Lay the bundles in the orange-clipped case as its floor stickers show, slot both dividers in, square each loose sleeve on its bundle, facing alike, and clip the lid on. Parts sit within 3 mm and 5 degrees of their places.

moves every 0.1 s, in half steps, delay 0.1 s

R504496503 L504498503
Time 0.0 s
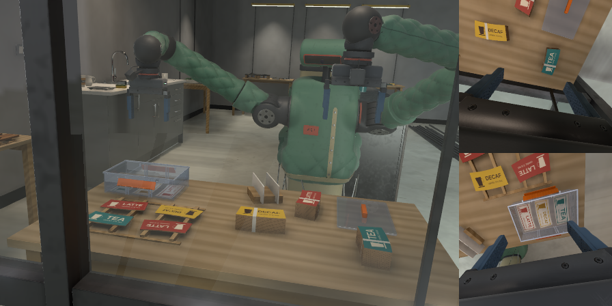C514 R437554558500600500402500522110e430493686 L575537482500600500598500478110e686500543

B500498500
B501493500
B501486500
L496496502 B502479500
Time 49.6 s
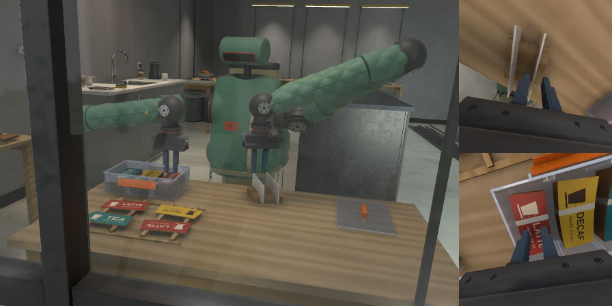C514 R454600568500600500403500523020e347568630 L529595560500600500401500483022e646495577

R501466502
R501480502
hold
hold
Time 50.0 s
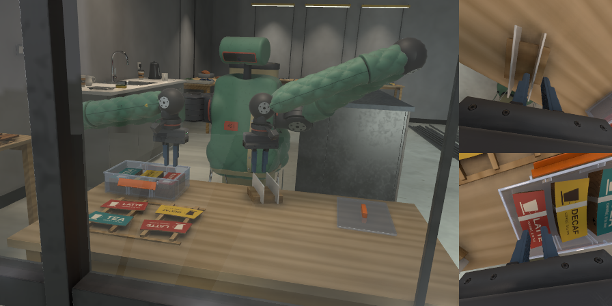C514 R454594567500600500403500523020e347566629 L529595560500600500401500483022e646495577

hold
hold
R501498502
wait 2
L501510502
L501522502
L502528503e488510482
L501526502e489512481
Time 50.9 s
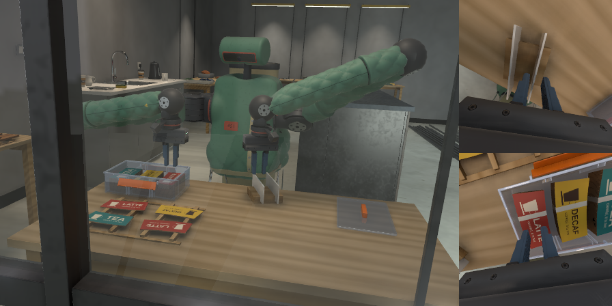C514 R454594567500600500403500523020e347566629 L529597560500600500401500483022e645496576

L501522502e493522479
L501520502e502534478
R501498502 L501512502e503536480
L501504502500500500478e505532484
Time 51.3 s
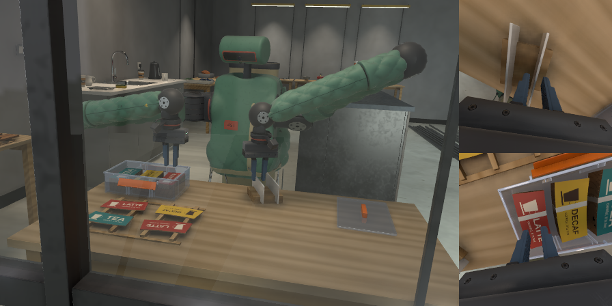C514 R454595567500600500403500523020e347565629 L529603560500600500401500483022e645499573

L501500502
hold
hold
L501494502
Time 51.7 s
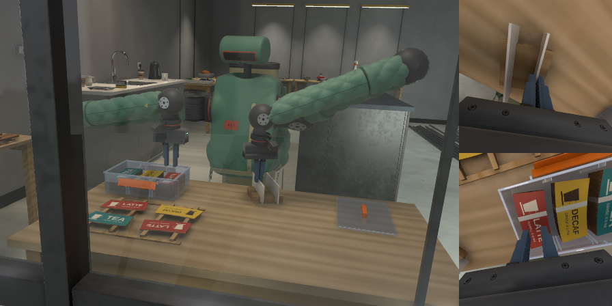C514 R454595567500600500403500523020e347565629 L529603560500600500401500483003e646503571

L501476502
R499498498500502500540 L495454503
R490498485503512501540 L469434506498504501500
R477500467504526500540 L437424510498508501500
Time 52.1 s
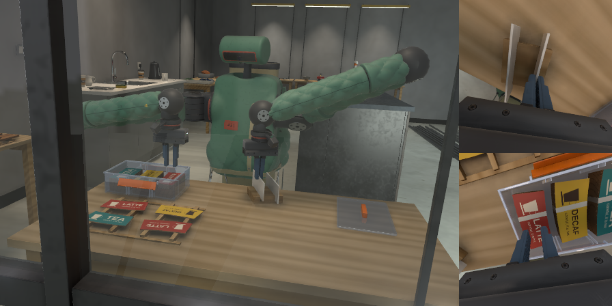C514 R454595567500600500403500523020e347565629 L529599560500600500401500483003e647501573

R460504440505542497540 L407440513499512498500e407458472
R445506418507558496520 L382458515499514498500e378460462
R439504406508566493500 L372474516498516501500e370472460
R437502400510572492500 L372480516497518502500e368484461
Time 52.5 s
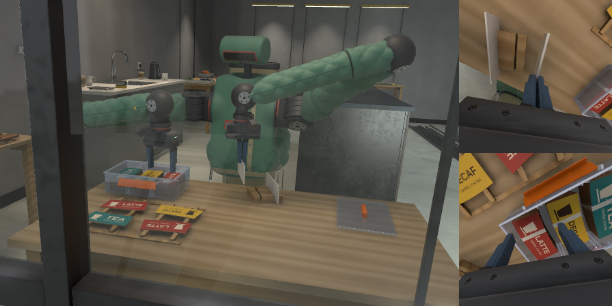C514 R446596555502600504413500550079e348566628 L511587562501600499400501491003e630492569

R440502401507572492500 L377484518497516502500e371492466
R442504400505572493500 L378488520498516501500e372496471
R440510396504572491500 L374490520498518501500
R440516396503572489500 L375494517497518502500
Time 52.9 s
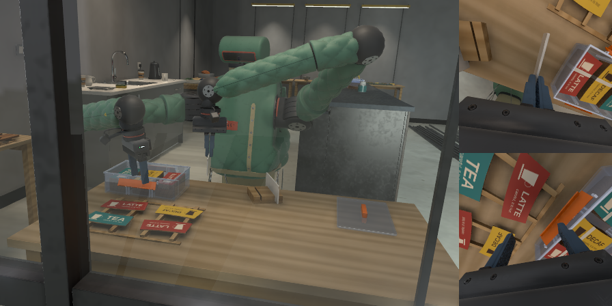C514 R433597533511599507450499587079e349567626 L483584565501600497400501504003e602487563

R440524396500572488500e516518480 L375496514497516502500
R444528403499568489500e516516480 L382496515497514504500
R455528420498558492500 L400496514499512503500
R469528440497546495500 L424496512498510501500
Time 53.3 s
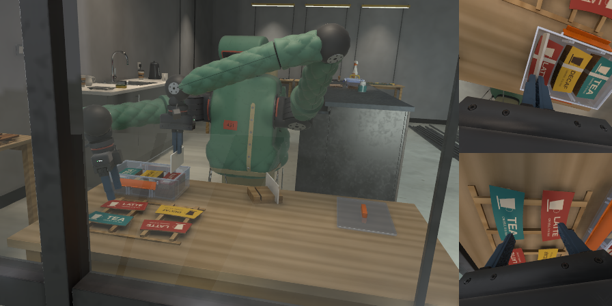C514 R420602512522598501499499600079e352570623 L456583568500600496401501516003e576488560

R483518461498530497500 L454496507498508501500
R491508480497516499500 L475498505
R498500492497508499500
hold
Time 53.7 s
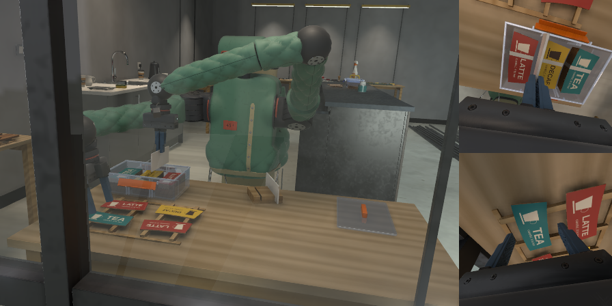C514 R415608502525597495523499597079e353572621 L444583570499600495402500521003e565490560

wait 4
R503496501
hold
hold
hold
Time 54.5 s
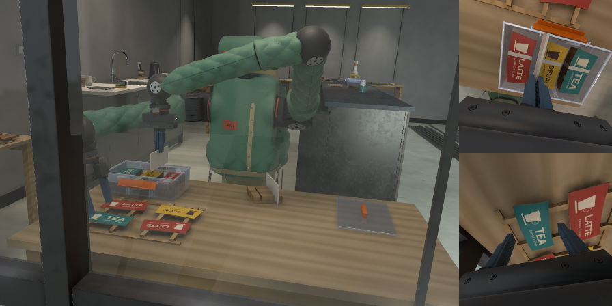C514 R415608502525597494525500597079e353573621 L444583570499600495402500521003e564490560

L504504500
L505510502498502501500
L504512503
L504508503
L503504505
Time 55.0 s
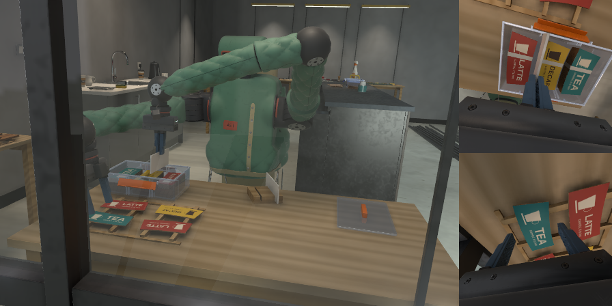C514 R415608502525597494525500597079e353573621 L444586570499600495402500522003e564491560

L503502505502500499500
L502504503506500499500
L502510499509500500500
L503516496506500499500
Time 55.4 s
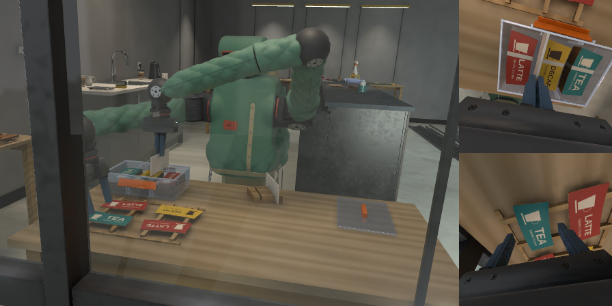C514 R415608502525597494525500597079e353573621 L444587570499600496402500522003e564492559

L503520498
L503524501502500499500e485522490
L501530502
L501536502
